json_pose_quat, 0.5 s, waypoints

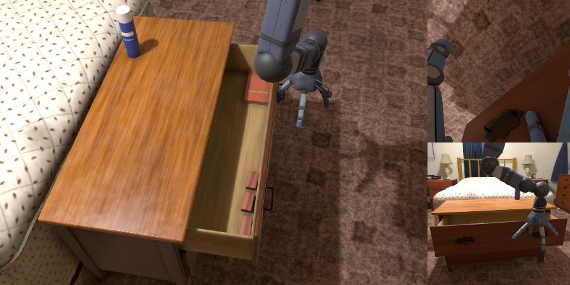R 35 -119 105, 4 3 -100, 82 57 5, 142, tips 0 -86 147, 115 0 129, 1 72 151, -114 0 129. Base. Camera -480 729 1158, 46 -40 -80, -70 -71 -5
{"arm": {"position": [0.035, -0.119, 0.105], "rotation": [0.013, 0.463, 0.886, 0.022], "gripper": 0.142, "thumb": [0.000, -0.086, 0.147], "index": [0.115, 0.000, 0.129], "middle": [0.001, 0.072, 0.151], "ring": [-0.114, 0.000, 0.129]}, "base": [0.000, 0.000, 0.000]}

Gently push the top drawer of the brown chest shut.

{"arm": {"position": [0.106, -0.068, 0.088], "rotation": [0.055, 0.460, 0.880, 0.103], "gripper": 0.150, "thumb": [0.000, -0.085, 0.147], "middle": [-0.001, 0.098, 0.141], "ring": [-0.115, 0.000, 0.129]}}
